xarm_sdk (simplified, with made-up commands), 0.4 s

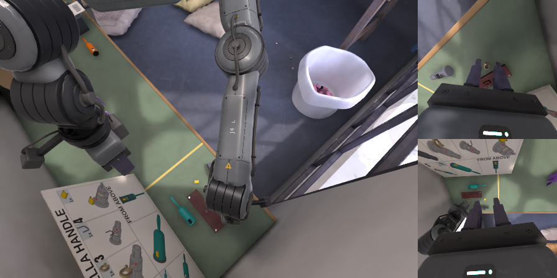R 539 -48 334, 16 1 -99, -79 -61 -13, 28. L 648 181 46, 0 0 -100, 97 -24 0, 28. Base. Camera 680 122 779, -35 4 -94, 14 99 -1
right.set_servo_cartesian([538.8, -47.9, 334.4, -172.5, -5.1, -53.0])
right.set_gripper_position(257)
left.set_servo_cartesian([648.1, 181.2, 45.8, 179.9, 0.0, 76.0])
left.set_gripper_position(257)
base.move(0.0, 0.0, 0.0)

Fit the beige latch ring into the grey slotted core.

right.set_servo_cartesian([538.8, -48.0, 334.1, -172.5, -5.1, -53.0])
left.set_servo_cartesian([648.6, 177.9, 12.9, 180.0, 0.1, 76.3])
